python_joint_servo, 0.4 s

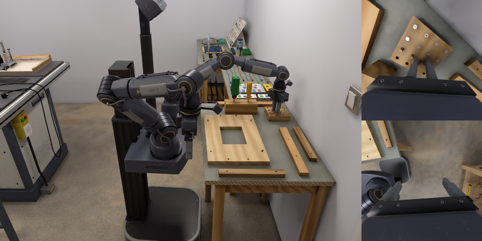R joints -30 -28 -41 91 -39 104 -20, 206 -484 272, 0 0 -100, 0 -100 0, 110. L joints -4 59 -7 44 -15 79 38, 655 222 52, 0 0 -100, 56 -83 0, 20. Torso joints 454. Base. Camera 260 -1264 810, -9 86 -49, 100 10 -2
right.servo_j([-0.517, -0.493, -0.708, 1.581, -0.686, 1.824, -0.356])
right.gripper.move(0.110)
left.servo_j([-0.074, 1.022, -0.114, 0.761, -0.259, 1.372, 0.664])
left.gripper.move(0.020)
torso.move(0.454)
base.move(0.000, 0.000, 0.000)

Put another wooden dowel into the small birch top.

left.servo_j([-0.074, 1.023, -0.115, 0.759, -0.259, 1.373, 0.664])
left.gripper.move(0.000)
